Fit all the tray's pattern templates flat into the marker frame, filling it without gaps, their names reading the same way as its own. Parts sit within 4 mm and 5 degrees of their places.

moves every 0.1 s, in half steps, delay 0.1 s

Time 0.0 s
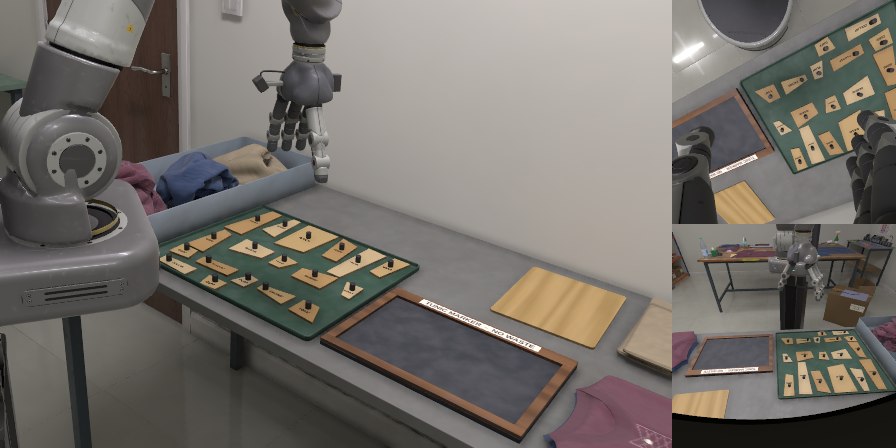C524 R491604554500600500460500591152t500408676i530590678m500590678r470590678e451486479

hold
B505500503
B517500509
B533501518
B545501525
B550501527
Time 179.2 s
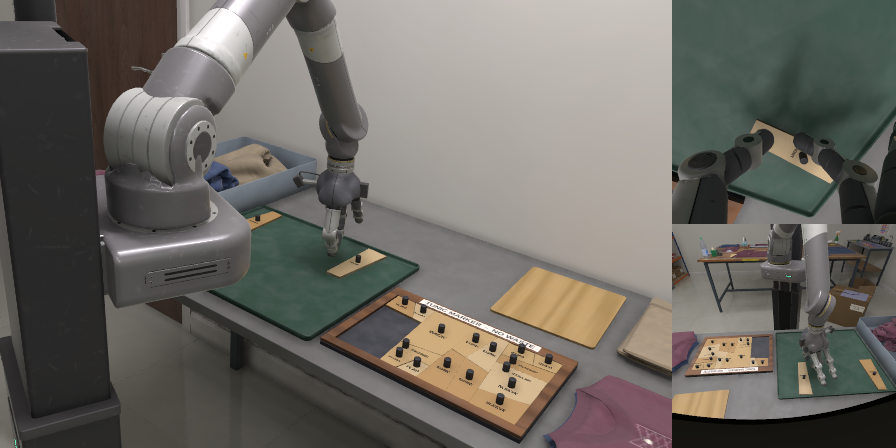C524 R509668599501600502525498597021t500476676i530620661m500521678r470624657e478522543

R428500578501518501500
R428498578501518499500i500504496
R428500581501518499500
R427500579500518500500
R428500578500520500500
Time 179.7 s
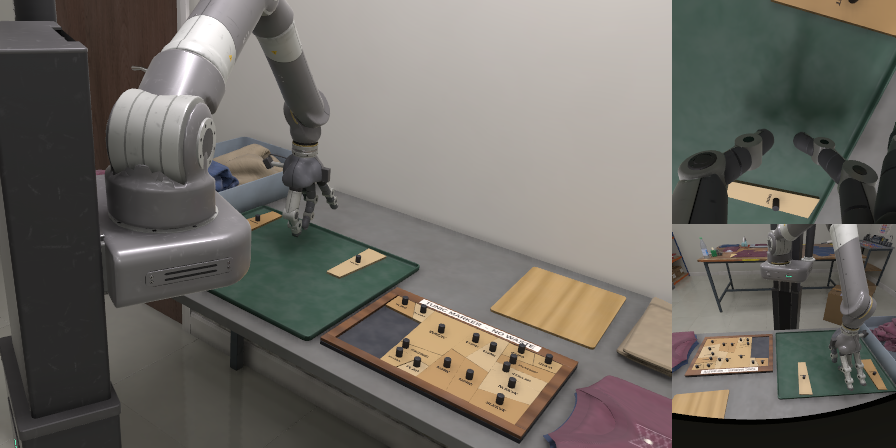C524 R489668621501600501542498591021t500476676i530621660m500521678r470624657e462531553

R428500581503520500500
R428500581503518500500
R432502574503518500500i500505496
R442508563501518499500
R457512550501516499500i500503497
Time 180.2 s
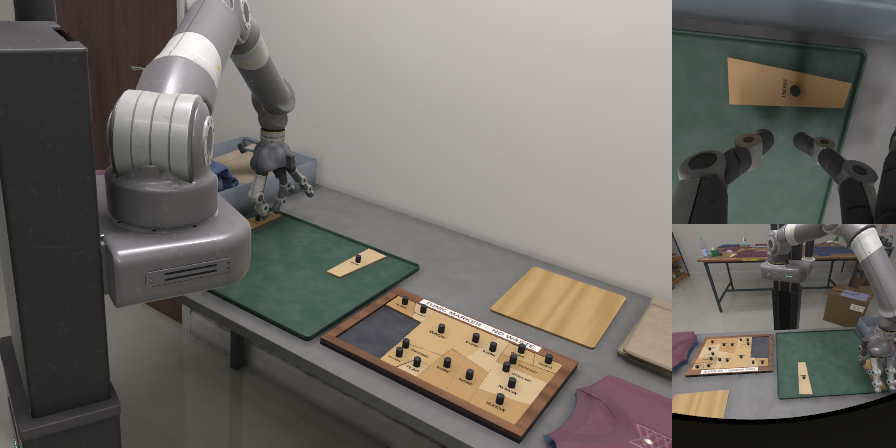C524 R467668644502600501560498580021t500476676i530624658m500521678r470624657e448550561

R472514534501514501500
R484510518501510501500
R495504506
hold
hold
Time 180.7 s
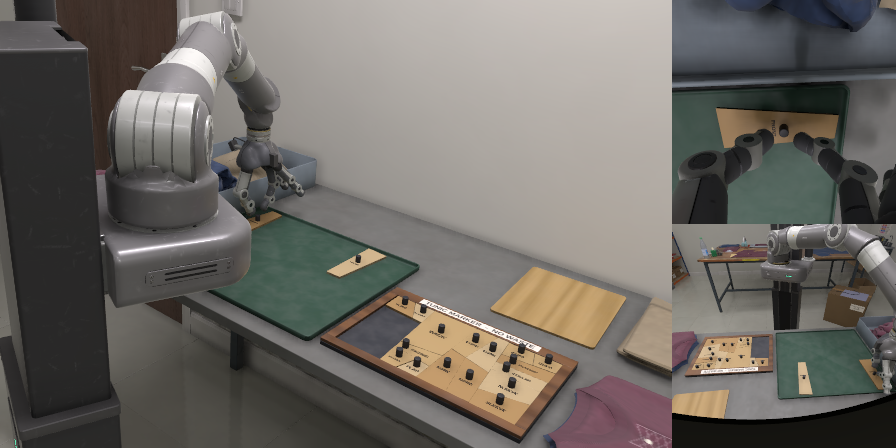C524 R461670651502600501567498574021t500476676i530625656m500521678r470624657e446558563

R501500499
R501502499
R501514499
R503526500
R503526500
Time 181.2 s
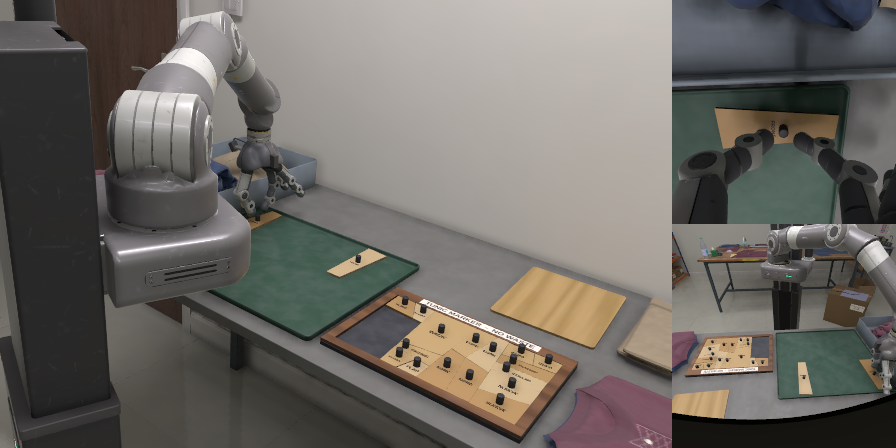C524 R462672651502600502567498574021t500476676i530625656m500521678r470624657e446558563

R500516500
R499508499
hold
hold
Rt500504500m500496500
Rt500505500m500495500
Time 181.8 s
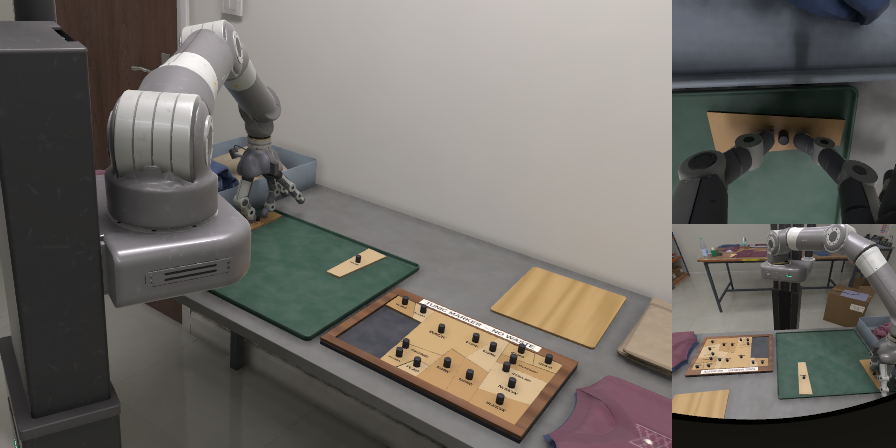C524 R462676651501600501567498574021t500477676i530625656m500521678r470624657e447561563

Rt500505500m500495500
Rt500505500m500495500
Rt500505500m500495500
Rt500502500m500499500
Rt500504498i500498502m500493497r500499501
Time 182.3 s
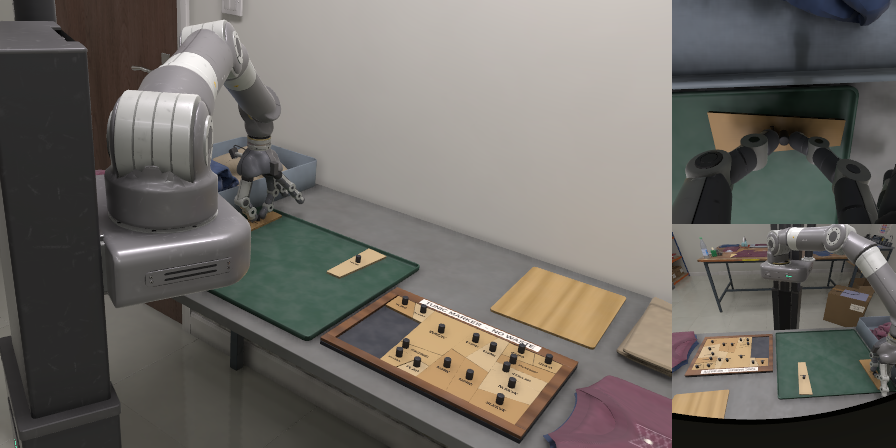C524 R462676651501600501567498574010t500482676i530625656m500516679r470624657e447561563

Rt500508496i500493506m500486493r500493506
Rt500512495i500493506m500480491
R501492499i500492506m500482492r500492506
R501482499i500492506m500482492r500492506
R501470499i500492506r500492506
R504464493i500492505r500492505
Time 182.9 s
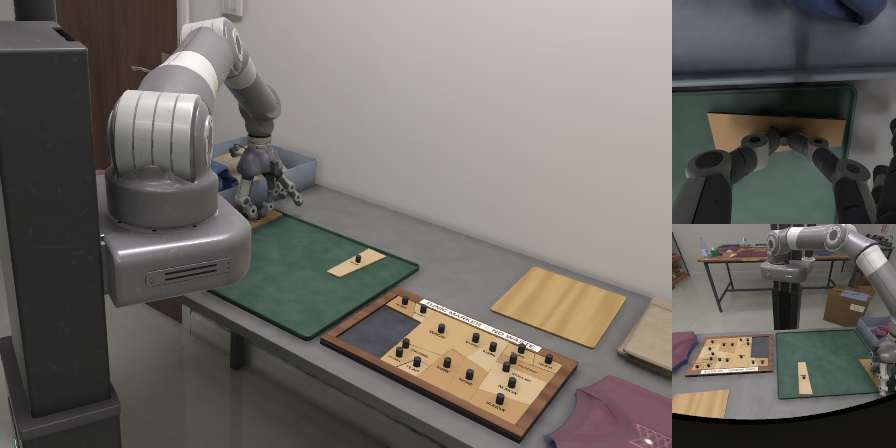C524 R462673651502600502567498574007t500484675i530614665m500514678r470614666e446558563

R513464480i500492505r500492505
R525470461i500492505r500492505
R538478438i500492505r500492505
R548486422i500492505
R553494413
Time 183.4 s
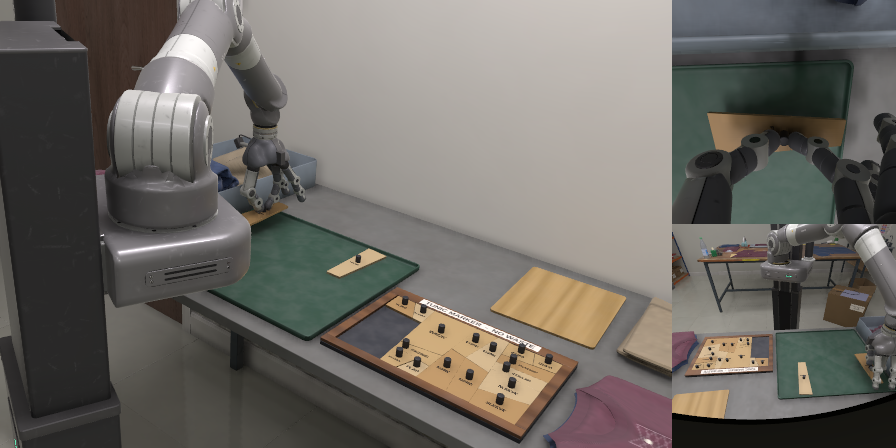C524 R469666640502600502567497574007t500484675i530602673m500514678r470602674e449540558

R554498411
R553498410e523444472
R556498410e526450472
R554498411e533456473
R554500411e537460472
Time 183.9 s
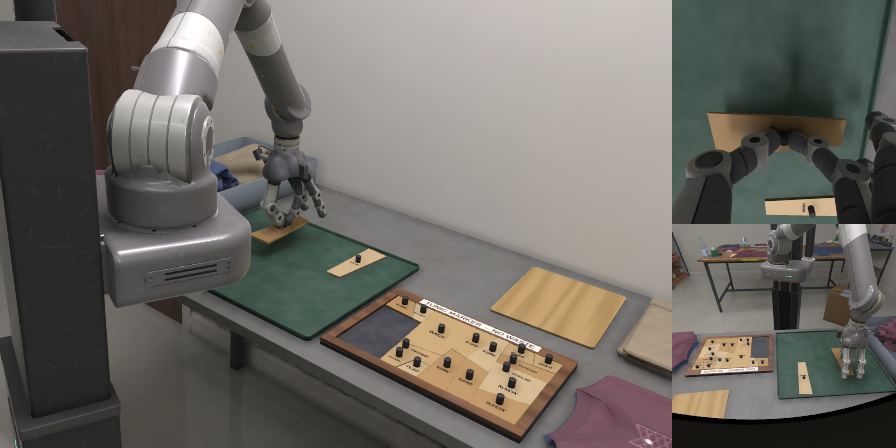C524 R482665618502600502567497575007t500484675i530598675m500514678r470600675e455526552

R556500410e538464470
R556500410e541466470
R554498411e543470468
R554500411e544472467
R554500411e547476467
